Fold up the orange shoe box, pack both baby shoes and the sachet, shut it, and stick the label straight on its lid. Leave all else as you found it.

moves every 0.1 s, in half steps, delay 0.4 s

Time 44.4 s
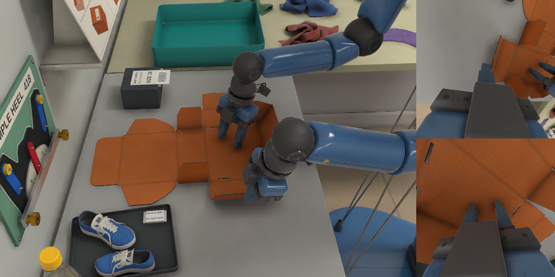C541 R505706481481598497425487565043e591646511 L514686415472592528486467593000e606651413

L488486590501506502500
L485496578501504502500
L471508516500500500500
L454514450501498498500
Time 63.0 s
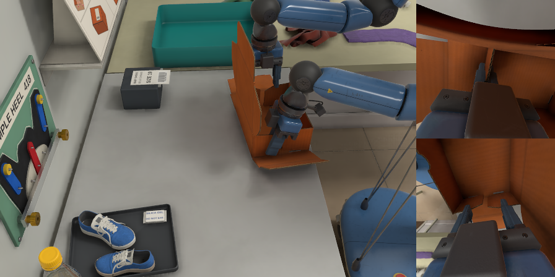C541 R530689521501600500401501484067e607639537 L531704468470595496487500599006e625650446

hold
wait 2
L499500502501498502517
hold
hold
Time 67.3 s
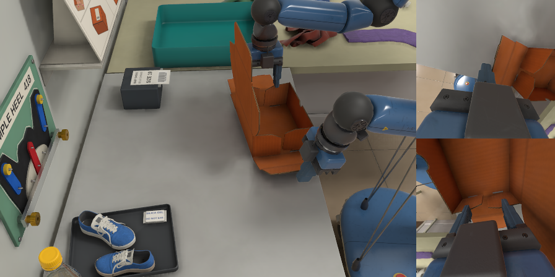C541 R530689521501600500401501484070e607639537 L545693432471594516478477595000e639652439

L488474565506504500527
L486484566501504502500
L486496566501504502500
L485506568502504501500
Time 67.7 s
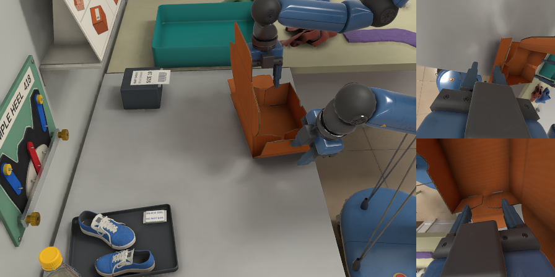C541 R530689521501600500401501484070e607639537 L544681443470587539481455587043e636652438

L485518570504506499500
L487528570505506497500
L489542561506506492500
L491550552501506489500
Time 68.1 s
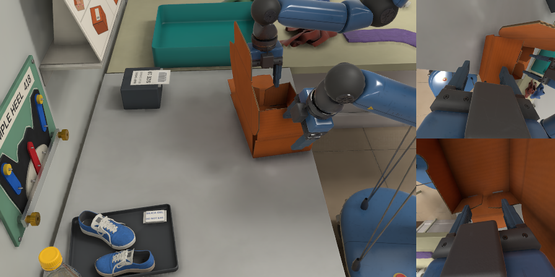C541 R530689521500600500401501484070e607639537 L541677458471586542484452586070e634652439

L494542533485504490500
L497530513469502492500
L497524503464502495500
L494524500462500496495
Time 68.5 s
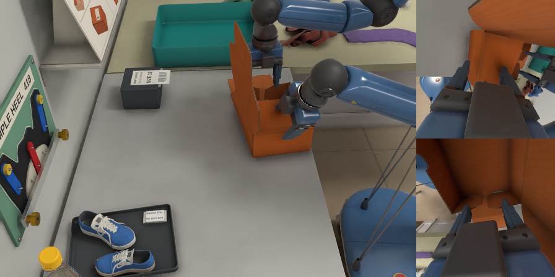C541 R530689521500600500401501484070e607639537 L539683472475585546486450585069e631652440

L491528496460498498500
L488530493462498504489
L487534489466498513500
L482534486473498522490
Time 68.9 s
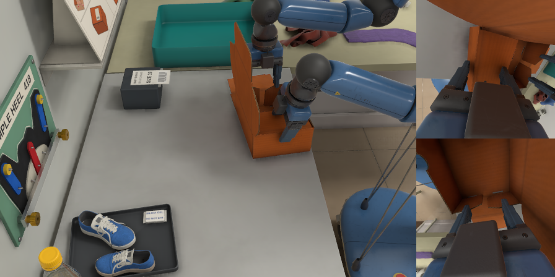C541 R530689521500600500401500484070e607639537 L538690476481593530485467593070e626651443

L480536487481498530500
L479532489488500532484
L486520487487500520500
L495510487483500505490
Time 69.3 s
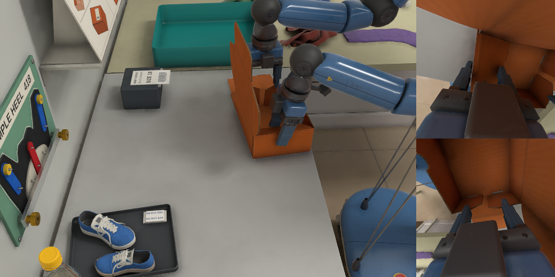C541 R530689521500600500401500484070e607639537 L536696474478597503484493599059e624650447

L498504484483500498493
L501506481483500498490
L501508481485498498490
L500510484487498497490
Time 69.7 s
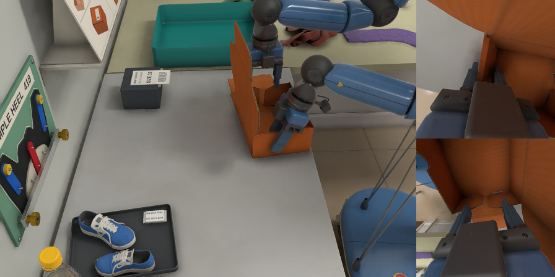C541 R530689521500600500401500484071e607639537 L533702471459591491484502599034e630651446

L498510486489498497490
L499510490489498497490
R506522500499500498500 L500508492489498497490
R506522500 L498508494487498497493
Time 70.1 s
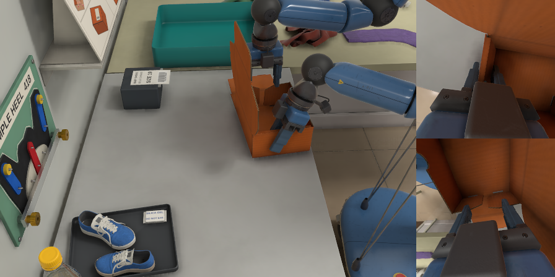C541 R530689521500600500401500484071e607639537 L533701470459590487485507599029e630651446

L499508496489498497500
hold
hold
hold
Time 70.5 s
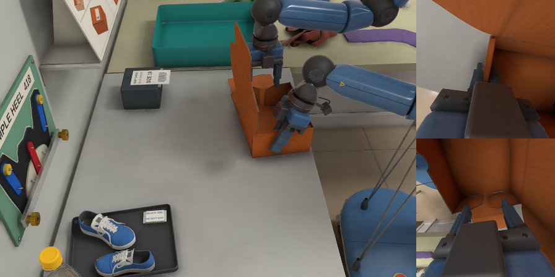C541 R530689521500600501401500484071e607639537 L533701469459590487485507599016e630651445

L498508501499498498500
L497508503506498498500
L497508503510500499500
L497510503511500501500
L498518501
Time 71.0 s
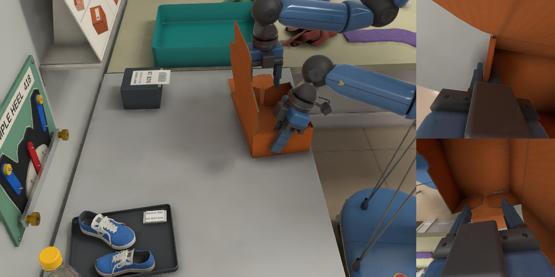C541 R530689521500600501401500484071e607639537 L533701469459590486485508598015e630651446

L498526501
L501532502
L502536501501500498500
L502538501
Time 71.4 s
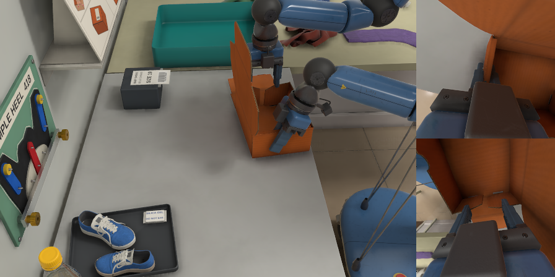C541 R530689521500600500401500484071e607639537 L533702469458591493485501599013e631652445

L504540501
L504538501
L504540501
L504540501
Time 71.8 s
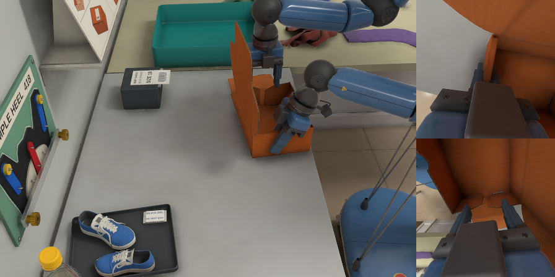C541 R530689521500600500401500484070e607639537 L533703469457590493485500599014e632652445

hold
hold
hold
hold
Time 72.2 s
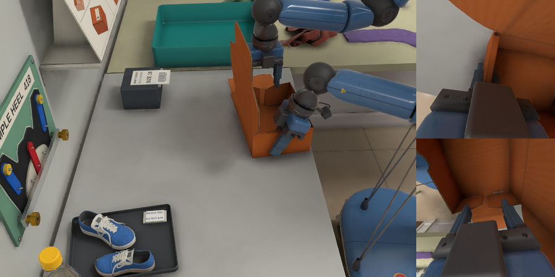C541 R530689521500600500401500484070e607639537 L533705469458591493484500599014e631651445

R505510503 L502526499
R507498502499504498500 L500518500
R507482504498516501500
R510468508499528502500 L500516500
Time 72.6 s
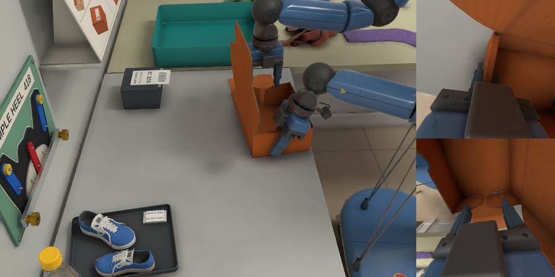C541 R530689521500600500401500484070e607639537 L533705469459591493484500599013e631651445

R510470516499534504500
R508478523497536505460
R504488524497536503460
R500496525497536503460
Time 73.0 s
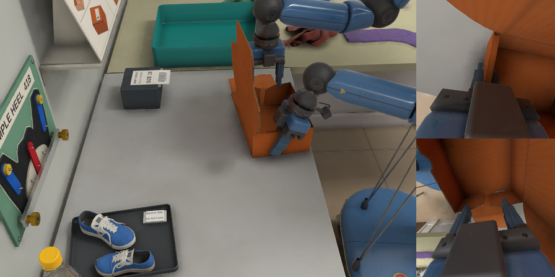C541 R532687522501600500401501489071e609640538 L533705469459591493485500599013e632652445

R498502532499536502500
R499504535499536502460
R498504540499536502460
R497506542497536503465
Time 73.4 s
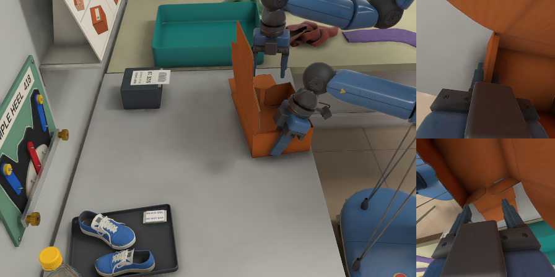C541 R534682526497600498401497516071e612642540 L533705469459591493485500599013e631652445

R497506542497536505500
R498506540499536504500
R494508541499534502500
R490512542499534502500
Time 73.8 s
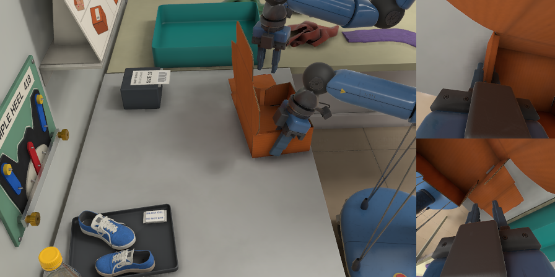C541 R535682533494600498409496542031e614644543 L533705469459591493485500599013e631652445

R486516543499536498500
R484518548498536494500
R478522549498534494500
R475526546500534494500
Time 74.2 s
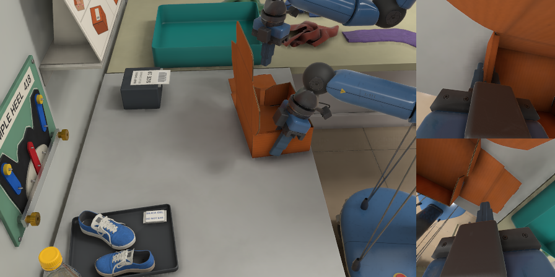C541 R534683543491600498424494565000e617645546 L533705469459591493485500599013e631652445

R473526546500536494500
R471524547500536492500
R473524546500534492500
R476524543500532494500
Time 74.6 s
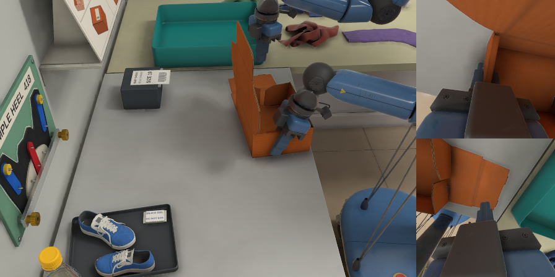C541 R531687553493600499444497583000e613643549 L533705469459591493485500599013e632652445

R484516527499520498500
R492504508500506500500
hold
hold
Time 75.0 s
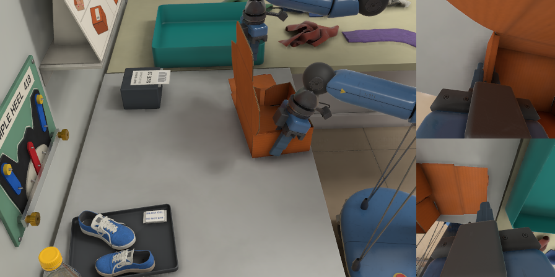C541 R525692563499600500468500595000e605638553 L533705469459591493485500599013e632652445

hold
hold
R496504501
hold
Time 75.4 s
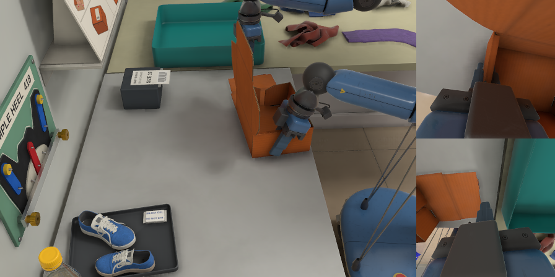C541 R523694567500600500477500597000e602636555 L533705469459591493485500599013e631652445

hold
hold
R499532502500502500500
R500562506500504500500
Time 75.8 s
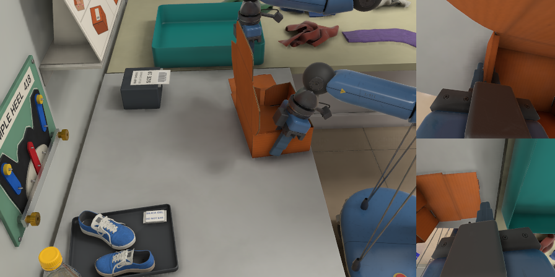C541 R523694567500600500477500597000e602636555 L533705469459591493485500599013e631652445

R499560504
R499542502
R498530501500500500500
R498520499
R499510488
